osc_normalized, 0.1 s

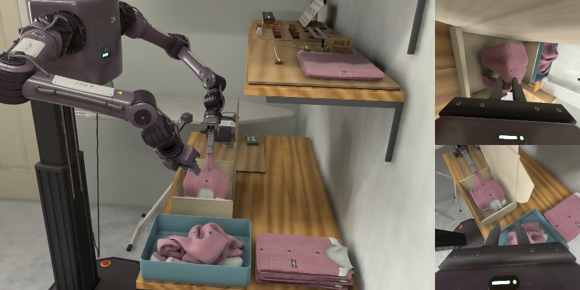R 487 -255 257, 23 60 -77, 93 -36 0, 32. L 462 94 150, 9 -65 -75, 10 -74 66, 19. Base. Camera 776 -1262 798, -19 89 -41, 98 22 2

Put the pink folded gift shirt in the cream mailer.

[0.001, -0.003, -0.001, 0.000, 0.000, 0.000, 0.43, -0.002, -0.003, -0.082, 0.063, 0.003, -0.001, 1.00, 0.000, 0.000, 0.000]
